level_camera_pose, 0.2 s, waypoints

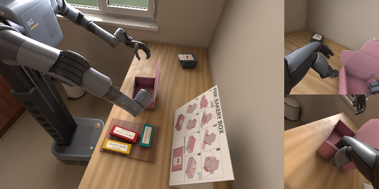R 17 726 566, 0 100 0, 6 0 100, 4, tips 17 36 123, 24 55 125, 6 56 124, -13 57 121. L 31 583 880, 33 57 -75, -91 0 -41, 55, tips 16 -11 124, 27 -83 125, 6 -83 125, -16 -83 121. Base. Camera 1605, 3 74 67, 100 -3 0
R504682392500600500506500600004t500500500i500500500m500500500r500500500 L508646470533557425409500459055t500500500i500500500m500500500r500500500 B500500500

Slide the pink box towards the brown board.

R504681392500600500506500600000t500499500i500501500m500501500r500501500
